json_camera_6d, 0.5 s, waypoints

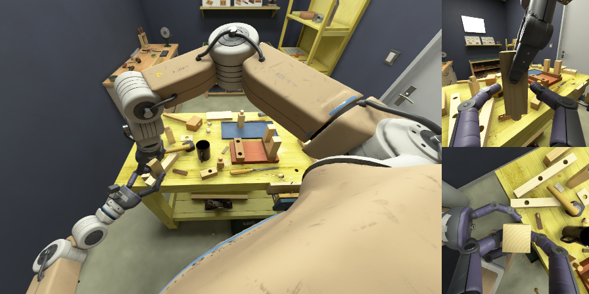R -243 66 527, -30 51 81, 48 -65 58, 31, tips 0 -23 145, 0 25 146. L -246 92 552, 53 -63 57, 85 39 -36, 50, tips 0 34 146, 0 -33 146. Base. Head -40 48. Camera 1573, 0 -67 -74
{"right": {"position": [-0.243, 0.066, 0.527], "rotation": [-0.822, -0.567, 0.051, 0.485, -0.651, 0.585], "gripper": 0.031, "thumb": [0.000, -0.023, 0.145], "index": [0.000, 0.025, 0.146]}, "left": {"position": [-0.246, 0.092, 0.552], "rotation": [-0.001, -0.670, -0.742, 0.847, 0.394, -0.356], "gripper": 0.050, "thumb": [0.000, 0.034, 0.146], "index": [0.000, -0.033, 0.146]}, "base": [0.000, 0.000, 0.000], "head": [-0.697, 0.836]}

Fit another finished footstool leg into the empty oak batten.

{"right": {"position": [-0.235, 0.057, 0.535], "rotation": [-0.822, -0.566, 0.052, 0.485, -0.651, 0.584], "gripper": 0.016, "thumb": [0.000, 0.003, 0.134], "index": [0.000, -0.013, 0.128]}, "left": {"position": [-0.246, 0.092, 0.551], "rotation": [-0.001, -0.670, -0.742, 0.847, 0.394, -0.356], "gripper": 0.060, "thumb": [0.000, 0.038, 0.146], "index": [0.000, -0.038, 0.146]}, "base": [0.000, 0.000, 0.000], "head": [-0.696, 0.836]}
